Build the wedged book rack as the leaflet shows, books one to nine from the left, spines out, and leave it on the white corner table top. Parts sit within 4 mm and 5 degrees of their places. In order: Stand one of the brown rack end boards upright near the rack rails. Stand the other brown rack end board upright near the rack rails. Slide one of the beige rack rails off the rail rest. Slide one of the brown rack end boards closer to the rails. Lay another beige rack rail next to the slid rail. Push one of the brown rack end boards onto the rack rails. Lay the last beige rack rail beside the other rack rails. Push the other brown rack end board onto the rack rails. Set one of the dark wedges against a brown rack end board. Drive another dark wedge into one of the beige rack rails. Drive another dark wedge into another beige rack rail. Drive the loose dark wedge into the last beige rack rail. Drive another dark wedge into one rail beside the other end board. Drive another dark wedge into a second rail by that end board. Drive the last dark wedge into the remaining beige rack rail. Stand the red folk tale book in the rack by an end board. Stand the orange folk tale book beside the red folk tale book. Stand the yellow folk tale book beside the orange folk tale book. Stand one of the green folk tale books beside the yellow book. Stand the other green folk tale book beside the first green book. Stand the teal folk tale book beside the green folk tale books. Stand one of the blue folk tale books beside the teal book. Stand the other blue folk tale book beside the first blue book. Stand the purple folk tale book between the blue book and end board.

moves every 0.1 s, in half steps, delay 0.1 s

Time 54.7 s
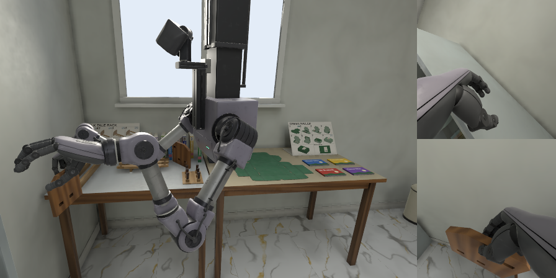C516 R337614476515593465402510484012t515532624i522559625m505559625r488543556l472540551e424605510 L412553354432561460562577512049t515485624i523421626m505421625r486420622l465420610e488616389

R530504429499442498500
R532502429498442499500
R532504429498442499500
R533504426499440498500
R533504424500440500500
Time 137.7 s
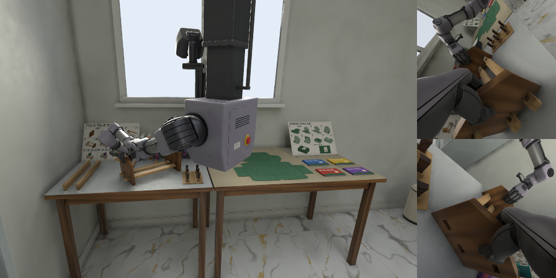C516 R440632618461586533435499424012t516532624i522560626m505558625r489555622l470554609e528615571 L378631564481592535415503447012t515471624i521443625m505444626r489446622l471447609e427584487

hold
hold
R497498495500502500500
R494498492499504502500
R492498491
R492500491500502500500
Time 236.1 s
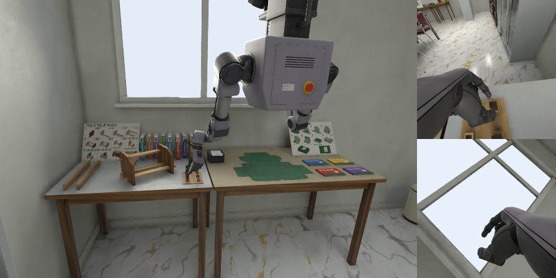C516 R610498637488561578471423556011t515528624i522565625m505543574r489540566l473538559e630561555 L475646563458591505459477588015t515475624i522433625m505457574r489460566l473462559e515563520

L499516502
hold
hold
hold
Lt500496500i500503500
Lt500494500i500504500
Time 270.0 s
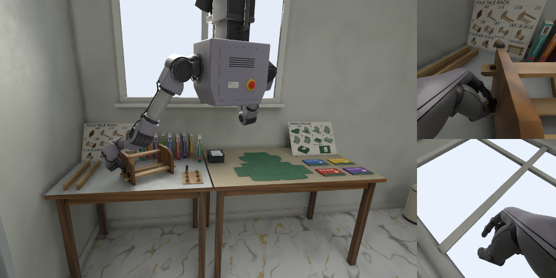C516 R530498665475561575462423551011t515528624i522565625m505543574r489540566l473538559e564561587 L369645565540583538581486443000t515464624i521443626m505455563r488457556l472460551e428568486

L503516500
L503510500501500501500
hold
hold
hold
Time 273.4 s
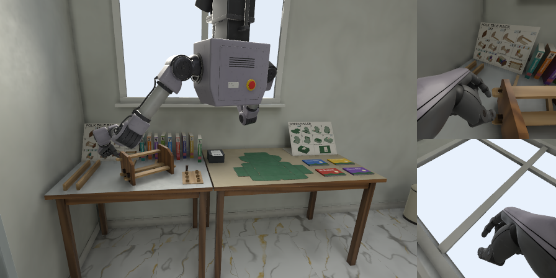C516 R530498665475561575462423551011t515528624i522565625m505543574r489540566l473538559e564561587 L363613559539583540582489443015t515474625i522432625m505457574r489460566l473462559e417557463

L506440508
L507468507
hold
hold
hold
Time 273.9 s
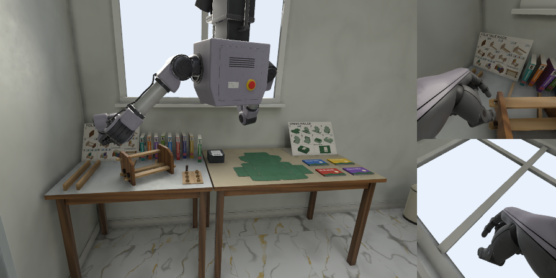C516 R530498665475561575462423551011t515528624i522565625m505543574r489540566l473538559e564561587 L364601561539583540581489443015t515474625i522432625m505457574r489460566l473462559e414554461

hold
B498496495
B493486483
B487472466
L507504501 B481461451
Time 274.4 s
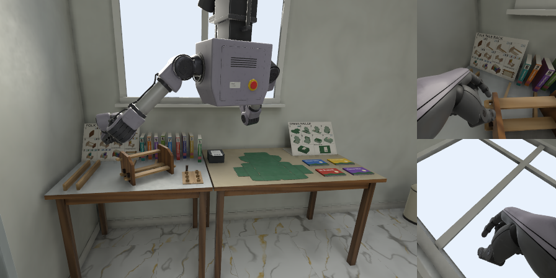C516 R545498664479561576465423553011t515528624i522565625m505543574r489540566l473538559e574561585 L373601569541583538578489439015t515474625i522432625m505457574r489460566l473462559e419554467

B477453441
B476452441
B478456446
B482463454
B489477470
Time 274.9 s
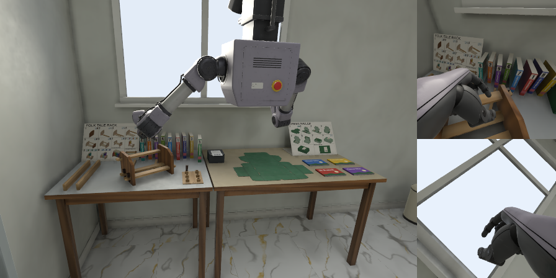C516 R607498655495561579476423559011t515528624i522565625m505543574r489540566l473538559e619561572 L420602598549583528564488424015t515474625i522432625m505457574r489460566l473462559e441554488

B495491487
hold
hold
hold
hold
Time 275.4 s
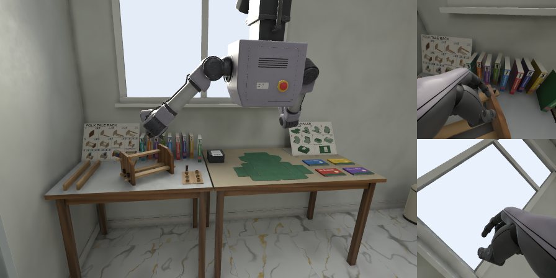C516 R612498654497561579478423559011t515528624i522565625m505543574r489540566l473538559e622561570 L423601600549583527562489422015t515474625i522432625m505457574r489460566l473462559e443554490

hold
hold
L510504503499508506500
L520508506497520514500
L528512508493530521500
L532516508491540529500
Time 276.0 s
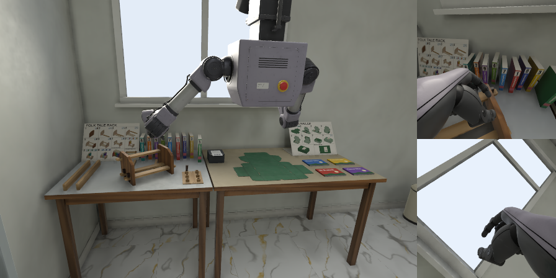C516 R612498654497561579478423559011t515528624i522565625m505543574r489540566l473538559e622561570 L426602601545587521555492417015t515474625i522432625m505457574r489460566l473462559e446557493

L534518509491544534500
L531518510490546536500
L524514510489546535500
L519514510487546534500
L515512510488546532500
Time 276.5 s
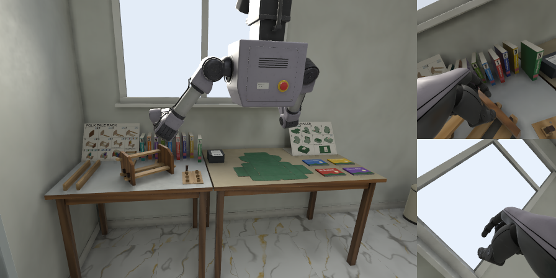C516 R612498654497561579478423559011t515528624i522565625m505543574r489540566l473538559e622561570 L433607602519598498518495402015t515474625i522432625m505457574r489460566l473462559e456564504

L513512509488546532500
L511512508485548533500
L511510506482548529500
L511508506481548528500
L511508506482548526500
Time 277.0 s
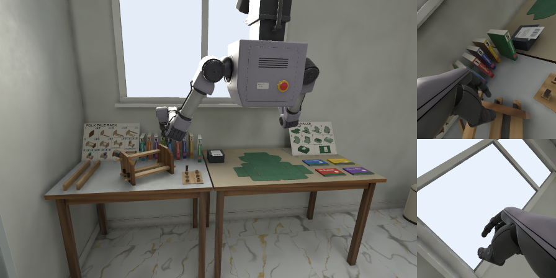C516 R612498654497561579478423559011t515528624i522565625m505543574r489540566l473538559e622561570 L435611604486598483476480405015t515474625i522432625m505457574r489460566l473462559e466568517

L512508507481550524500
L513508505480552521500
L513508505479550518500
L514510503477550517500
L517510502476550515500
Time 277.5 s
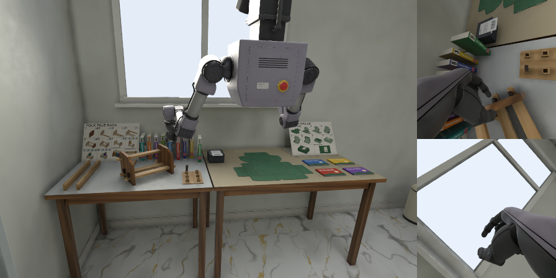C516 R612498653497561579478423559011t515528624i522565625m505543574r489540566l473538559e622561570 L437613605457588480443456431015t515474625i522432625m505457574r489460566l473462559e476568529

L520510501476552512500
L521512502477552510500
L524514501476552508500
L526516498475550505500
L527518496473552504500
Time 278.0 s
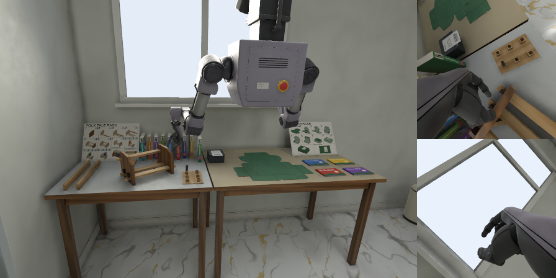C516 R612498654497561579478423559011t515528624i522565625m505543574r489540566l473538559e622561570 L442616605440579487424439477015t515474625i522432625m505457574r489460566l473462559e485566539

L530520495473552499500
L533524493475550496500
L534528491473550495500
L537530490473550495500
L539532486473550490500
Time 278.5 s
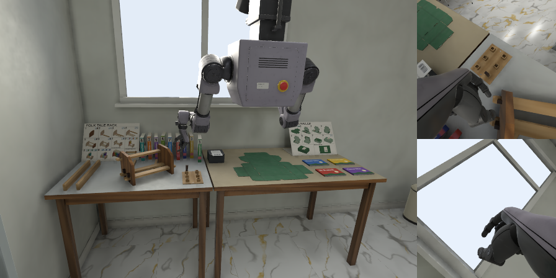C516 R612498653497561579478423559011t515528624i522565625m505543574r489540566l473538559e622561570 L451622604438579497425442531015t515474625i522432625m505457574r489460566l473462559e494564545

L542538479473550488500
L544542476473550486500
L545546474472548485500
L545548470473546483500
L543546466477542483500
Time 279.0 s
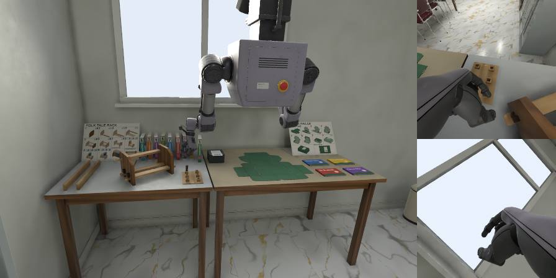C516 R612498654497561579478423559011t515528624i522565625m505543574r489540566l473538559e622561570 L463634598449586503444464575015t515474625i522432625m505457574r489460566l473462559e502564547

L534538470481532485500
L525528479487520491500
L511512492494510495500
hold
L500500500500500500500
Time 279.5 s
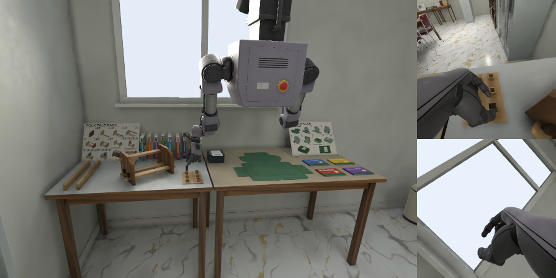C516 R612498654497561579478423559011t515528624i522565625m505543574r489540566l473538559e622561570 L471642592458591502460480589015t515474625i522432625m505457574r489460566l473462559e505564547

hold
L500500500
hold
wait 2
L497500501
hold
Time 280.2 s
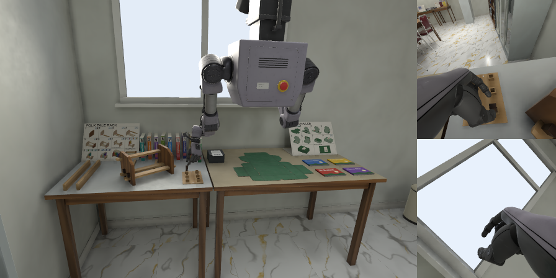C516 R612498654497561579478423559011t515528624i522565625m505543574r489540566l473538559e623561570 L470642592458591502460480589015t515474625i522432625m505457574r489460566l473462559e505564547

hold
hold
L498514499
L498528499
L498530499
L500526500
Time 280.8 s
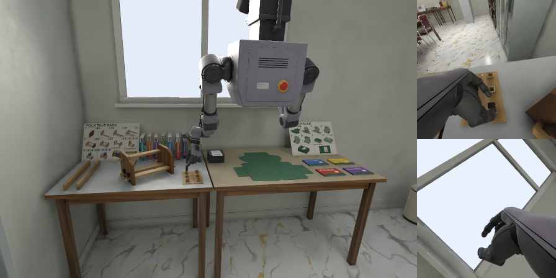C516 R612498654497561579478423559011t515528624i522565625m505543574r489540566l473538559e622561570 L470645592458591502460480589015t515474625i522432625m505457574r489460566l473462559e504561550

L500516500
hold
hold
Lt500497500i500501500
Lt501494500i500504500
Lt500494500
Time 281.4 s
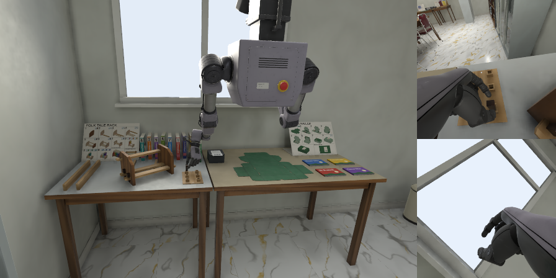C516 R612498654497561579478423559011t515528624i522565625m505543574r489540566l473538559e623561570 L470648592458591502460480589014t515473625i522433625m505457574r489460566l473462559e503560552

Lt500495500i499504500
Lt500495500i500504500
Lt500495500i500504500
Lt500495500i500504500
Lt500495500i500504500
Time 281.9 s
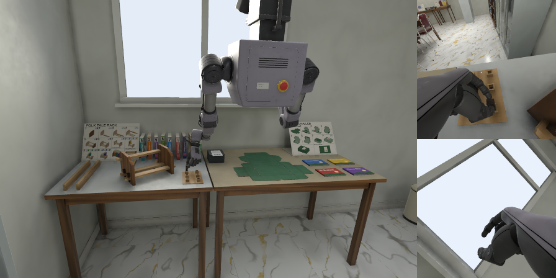C516 R612498654497561579478423559011t515528624i522565625m505543574r489540566l473538559e623561570 L470648592458591502460480589002t515465625i522439625m505457574r489460566l473462559e503560552

Lt500497500i500505500
Lt501494498i500505498r500500499
Lt501488495i499511495m500500497r500500497l500500498
Lt502482493i499516493
L499498502m500500497r500500497l500500497
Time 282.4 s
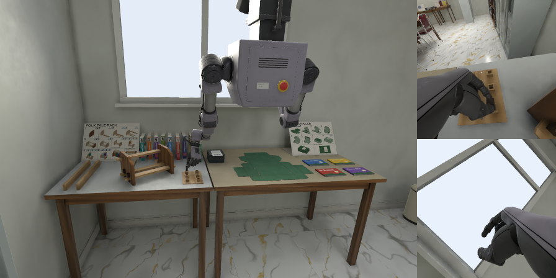C516 R612498654497561579478423559011t515528624i522565625m505543574r489540566l473538559e623561570 L470648592458591502460480589000t514462624i521441625m505457572r489460564l473462558e503560552

L499478502m500500497r500500497
L498458499499496502500t505484494m500500497l500500498
L493460487501484507500m500500497r500500497l500500498
L484474476502470513500
L474488464503456520500m500500497r500499497l500500498
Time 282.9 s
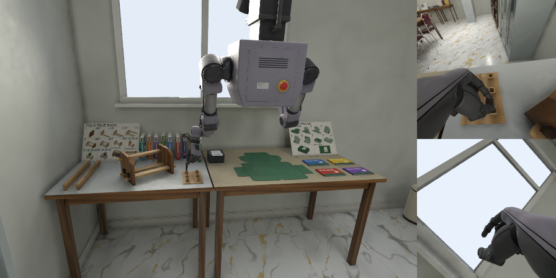C516 R612498654497561579478423559011t515528624i522565625m505543574r489540566l473538559e623561570 L469641591455589499453477585000t513462624i521442625m505456568r489460560l473462555e503565545

L468496458506446523500
L466500457506444523500m500500497r500499498l500499498
L466500457508446524500
L466502457510446523500m500499498r500499498l500499498
L465504459511446522500
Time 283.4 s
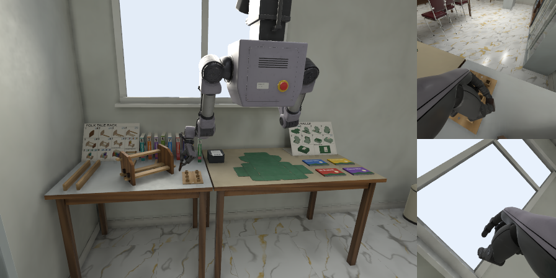C516 R612498654497561579478423559011t515528624i522565625m505543574r489540566l473538559e623561570 L459640579442579478425459552000t513461624i521442625m505456564r488459557l473461553e497570535

L462504460511446522500
L463502463513448523500m500499499r500499500l500499499
L464502465516446522500
L461502466517446520500
L459502470518448521500
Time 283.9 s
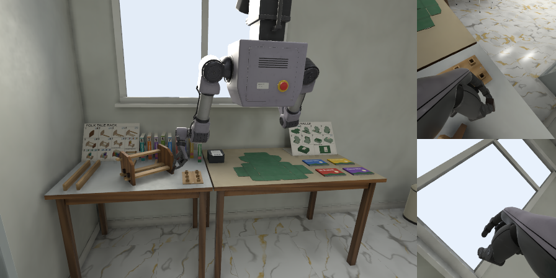C516 R612498653497561579478423559011t515528624i522565625m505543574r489540566l473538559e623561570 L449640567443571458421439504000t513461624i521442625m505455563r488457556l472460551e488574521

L462500473519448519500
L463498476522448518500
L461496480523448517500t506485494i499516493
L461494484524446515500
L460492490527448512500
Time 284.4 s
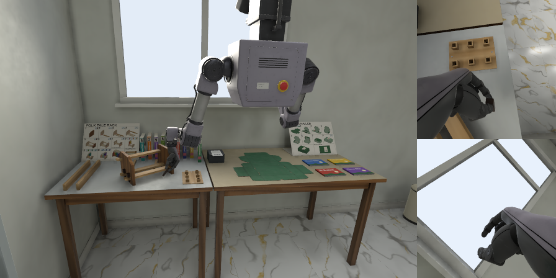C516 R612498654497561579478423559011t515528624i522565625m505543574r489540566l473538559e623561570 L439639560456571446443431456000t514462624i521442625m505455563r488457556l472460551e477575506

L462490496528450510500
L462488496528448510500
L461484505530448507500
L462480512533450502500
L459476517534450500500
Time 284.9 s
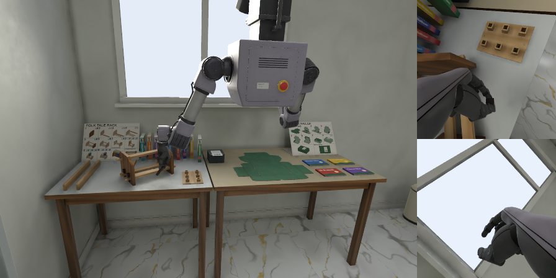C516 R612498654497561579478423559011t515528624i522565625m505543574r489540566l473538559e623561570 L430636560475583449480445419000t515462624i521442625m505455563r488457556l472460551e465570492

L461474518535452498500
L460470524537452495500
L456466529536452492500
L451462533537452490500
L450460535538454488500
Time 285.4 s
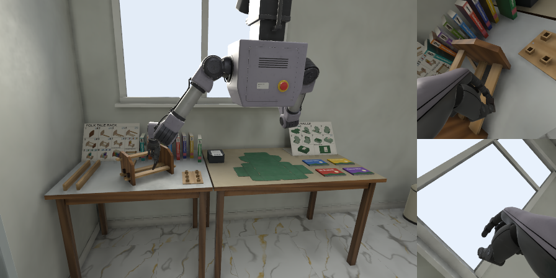C516 R612498654497561579478423559011t515528624i522565625m505543574r489540566l473538559e623561570 L419629568498596473520474406000t515462624i521442625m505455563r488457556l472460551e452560483

L444454534537456486500
L435448534538456484500
L429442535541456483500
L425438535541458483500
L420436532540460485500
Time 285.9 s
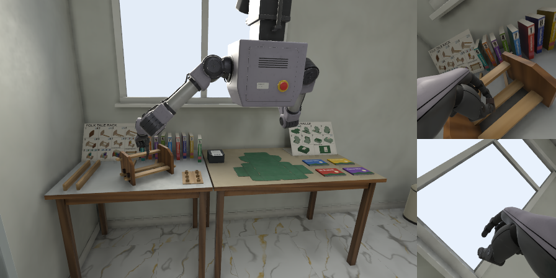C516 R612498654497561579478423559011t515528624i522565625m505543574r489540566l473538559e623561570 L403615579516598512556501417000t515462624i521442625m505455563r488457556l472460551e440548480

L417432529539464486500
L433446519529472488500
L455464512520482492500
L478482507511490497500
hold
